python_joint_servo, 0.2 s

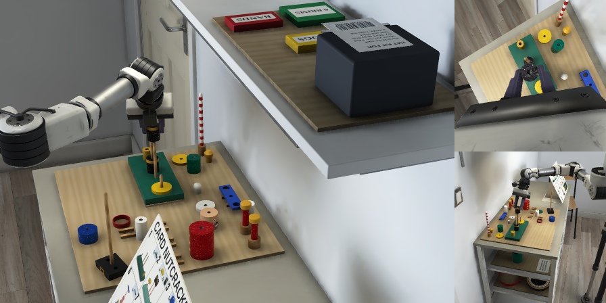R joints 70 91 -88 111 -72 67 -36, 721 -10 181, 14 48 -87, 96 -28 0, 32. Torso joints 677. Base. Camera 351 -1685 1044, 28 83 -48, 95 -32 -1
arm.servo_j([1.226, 1.580, -1.530, 1.945, -1.256, 1.168, -0.624])
arm.gripper.move(0.032)
torso.move(0.677)
base.move(0.000, 0.000, 0.000)

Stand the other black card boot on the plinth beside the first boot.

arm.servo_j([1.224, 1.575, -1.540, 1.946, -1.265, 1.161, -0.623])
arm.gripper.move(0.030)
